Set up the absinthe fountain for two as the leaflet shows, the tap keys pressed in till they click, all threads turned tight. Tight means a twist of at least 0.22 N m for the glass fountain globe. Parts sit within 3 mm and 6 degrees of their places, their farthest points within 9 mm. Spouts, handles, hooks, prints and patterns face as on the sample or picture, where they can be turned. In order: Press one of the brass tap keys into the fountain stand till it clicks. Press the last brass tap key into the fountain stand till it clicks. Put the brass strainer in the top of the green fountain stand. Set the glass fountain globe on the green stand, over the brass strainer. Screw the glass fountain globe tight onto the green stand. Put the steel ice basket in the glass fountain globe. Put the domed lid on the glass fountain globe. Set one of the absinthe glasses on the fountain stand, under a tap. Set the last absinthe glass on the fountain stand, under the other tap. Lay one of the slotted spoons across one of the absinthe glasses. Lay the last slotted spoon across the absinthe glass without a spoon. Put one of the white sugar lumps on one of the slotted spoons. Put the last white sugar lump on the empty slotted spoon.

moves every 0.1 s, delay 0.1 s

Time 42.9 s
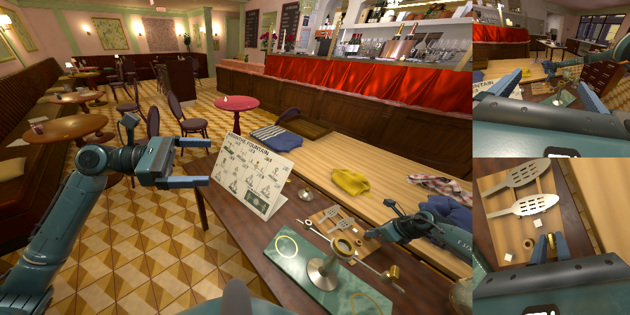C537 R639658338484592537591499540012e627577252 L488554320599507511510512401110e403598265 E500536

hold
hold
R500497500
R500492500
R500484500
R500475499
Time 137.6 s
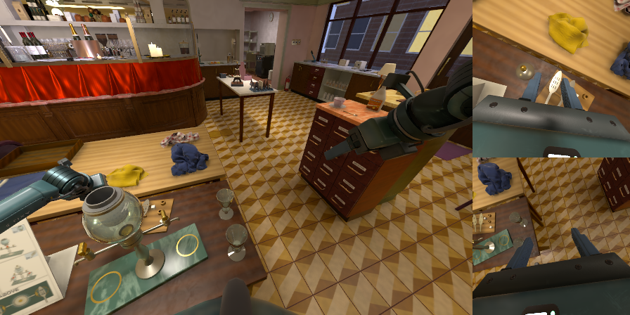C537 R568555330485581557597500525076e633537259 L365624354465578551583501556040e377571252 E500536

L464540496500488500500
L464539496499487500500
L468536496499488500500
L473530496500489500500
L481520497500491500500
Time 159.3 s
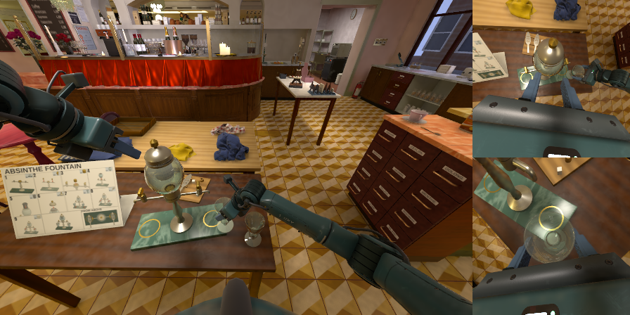C537 R492637348457585531558500581072e576595287 L438556328515581557596501474040e379557268 E500536

R485501510
R481502514
R479502515
R480502513
R484501511
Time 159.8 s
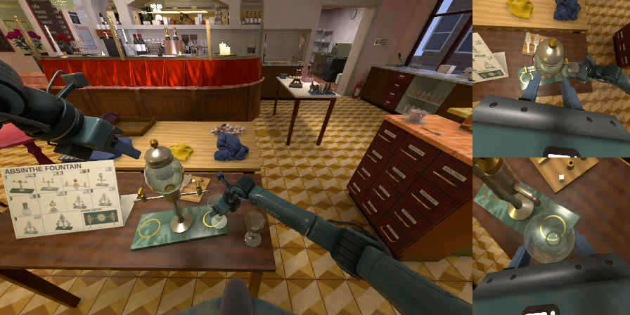C537 R482638355457585531558500581072e565592291 L438556328515581557596501474040e379557267 E500536

R486500510
R490501507
R494503504
R498504502
R499503501500500501517
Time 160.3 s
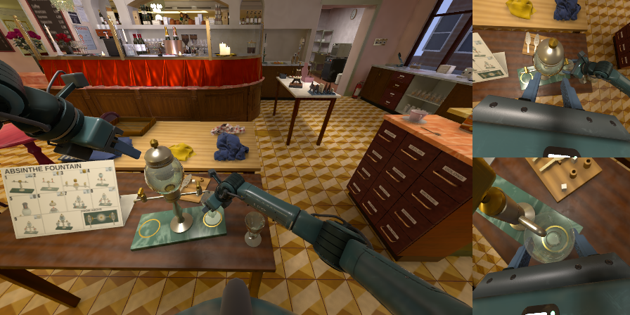C537 R477640358457585531558500581072e558591293 L438556328515581557596501474040e379557267 E500536

R500502500
R500500500500500500500
hold
R501501499
R504499497
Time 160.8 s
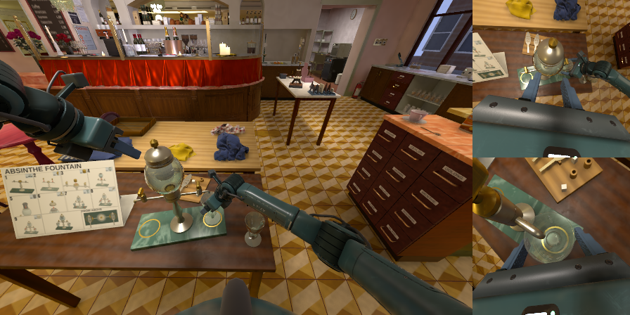C537 R477640358456584531558500582089e558591293 L438556328515581557596501474040e379557268 E500536

R509497493
R516494489
R521491486
R524489484e527507490
R522490484
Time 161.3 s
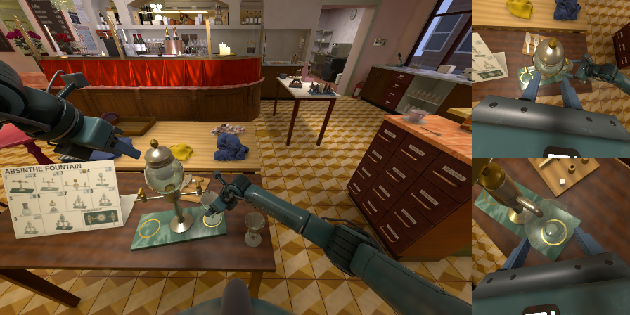C537 R486637352456584531558500581089e569594290 L438556328515581557596501474040e379557267 E500536

R517493487
R511496492
R506498496
hold
hold
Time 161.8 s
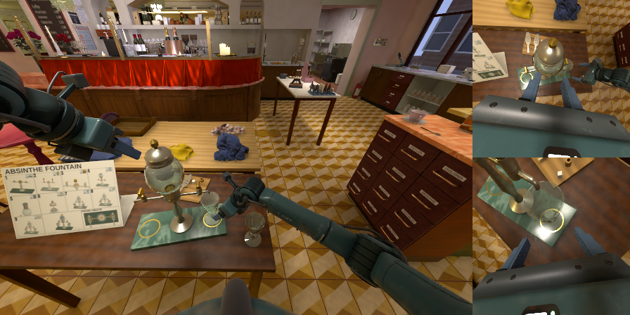C537 R492634348457584531558500581089e576595287 L438556328515581557596501474040e379557267 E500536

hold
R504498501500502500500 L505503499500502500540
R511495502500504500500 L512507497500504500540
R522491502500507500500 L522514494500508500540
R531487503501510501500 L531520491499512500540
R541485504501513501500 L538528490499515501533
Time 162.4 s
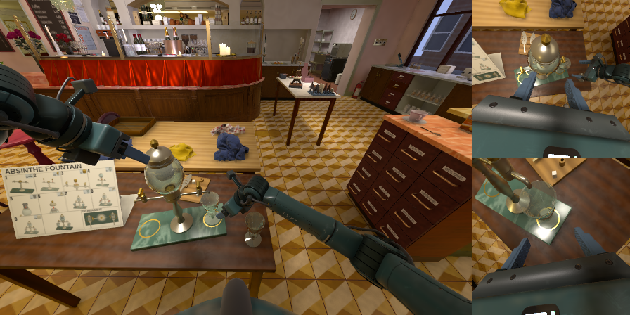C537 R500631349460584536566499575089e582594286 L447562326521581554593501463070e381560269 E500536

R547484504500515500500 L542533491499517501500
R551483505500516500500 L541538493499517501500
R551485505501516501500 L538540494499516500500
R551487505501515500500 L536541496499515500500
R551488505501514500500 L535542498499514500500
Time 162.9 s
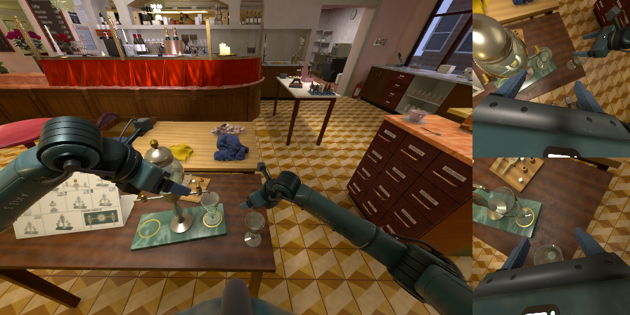C537 R527622352471583548585499553089e599592278 L468582322535583544578501437094e388572274 E500536

R552490504500514500500 L533544501500513500500
R552492504500514500500 L531544502500512501500
R553492503501513500500 L531545503499511501500
R553493503501512500500 L531545505499510500500
R553494503500511500500 L531545506500508500500
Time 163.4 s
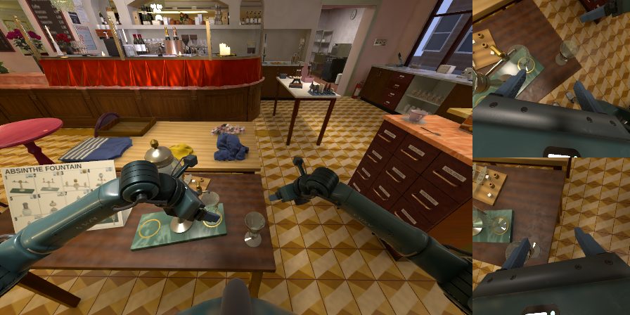C537 R553617353482582554595499533089e614586268 L484604323543583535563500422094e398585275 E500536

R553494503500511501500 L530546506500507500500
R553495503501511500500 L530545506500507500500
R552495502501510500500 L529544506500506500500
R547495502500508500500 L526540506500504500500
R538495502500506500500 L522533506500503500500
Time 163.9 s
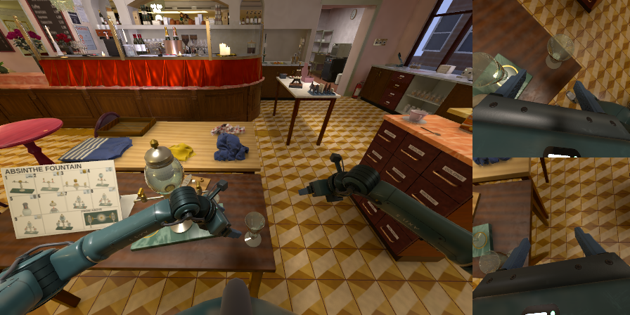C537 R583613355493581558599500512089e624577259 L502630326547584529552500415094e411595276 E500536

R526497501500504500500 L515523504
R516498501500503500500 L509514502
R508499501 L504506501
L501501500500500500500
L500500500
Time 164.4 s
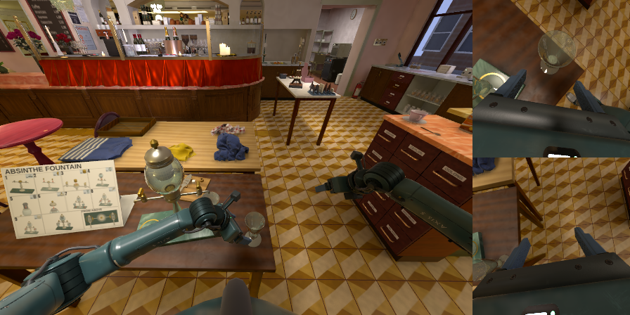C537 R592612355496581558600500508089e627575256 L507637327547584528551500414094e415597277 E500536

hold
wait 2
R499500499
L499499501
hold
hold
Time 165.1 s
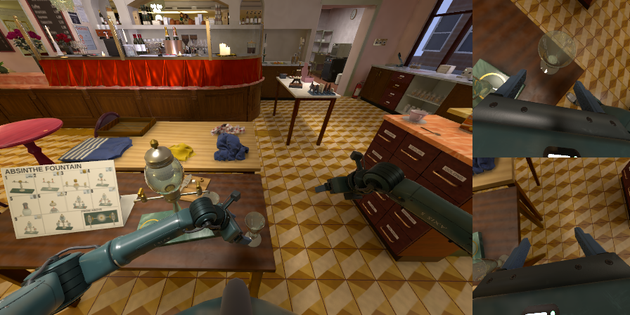C537 R591612355496581558600500508089e627575256 L507637328547584528551500414094e415597277 E500536

hold
L504503502
L508506505
L514509508
L519511510
L520512511
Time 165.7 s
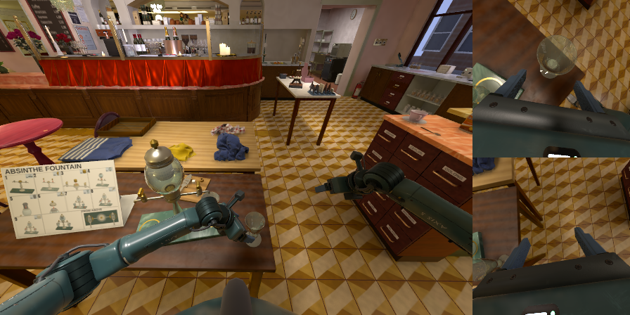C537 R591612355496581558600499508089e627575256 L513642332547584528551500414094e421598279 E500536

L518511510
L515509509
L512507507
L508505505
L507504504
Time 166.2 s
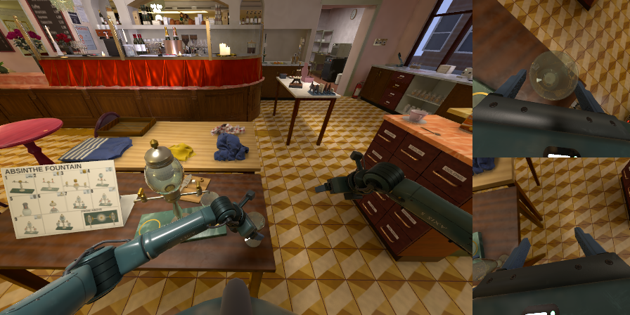C537 R591612355496581558600499508089e627575256 L520646335547584528551500414094e430599281 E500536

hold
hold
L500500500
L500500500500500500472
hold
hold
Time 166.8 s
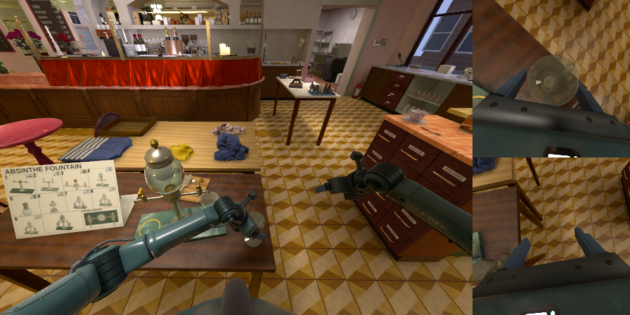C537 R591612355496581558600500508089e627575256 L521646336547584528551500414080e431599282 E500536

hold
hold
hold
L500497500
L500492500
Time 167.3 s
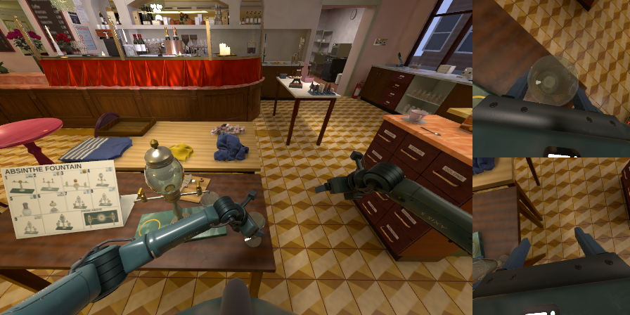C537 R591612355496581558600500508089e627575256 L521646336547584527551500414072e431599282 E500536

L499482500
L496473499500498500500
L486469496500494500500
L472471491500490500500
L460477487500486499500
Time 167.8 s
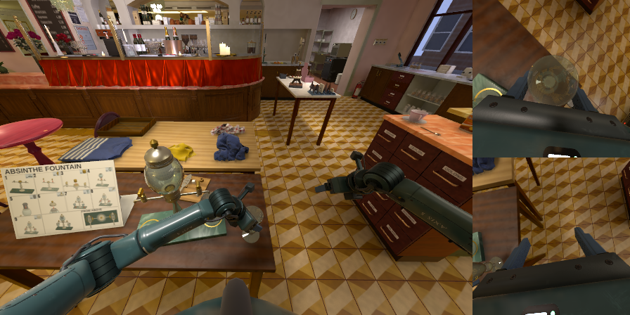C537 R591612355496581558600500508089e627575256 L512632333544584533560500420072e424597282 E500536

L453481485500485499500
L450486484500485500500
L449490484500485501500
L448493485500486500500
L447495486500487500500
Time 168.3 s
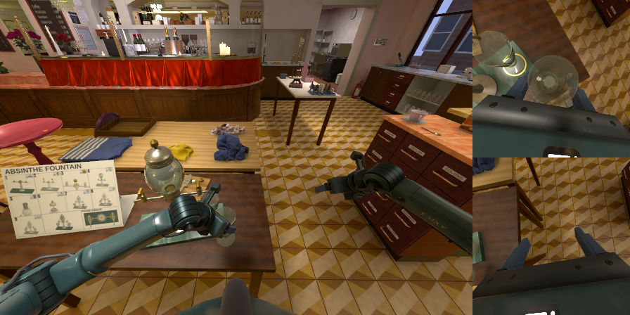C537 R591612355496581558600500508089e627575256 L488625325534584543578500437072e404595269 E500536

L445498487500487500500
L445500489500487500500
L446502491500488500500
L445503492500488500500
L445505494500489500500
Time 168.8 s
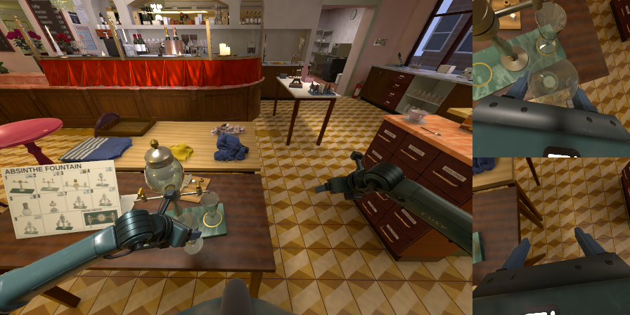C537 R591612355496581558600500508089e627575256 L458626319524584549590500457072e383584251 E500536

L445506497500489501500
L445508500500489501500
L446510503500489500500
L445511506500488500500
L448512509500489501500
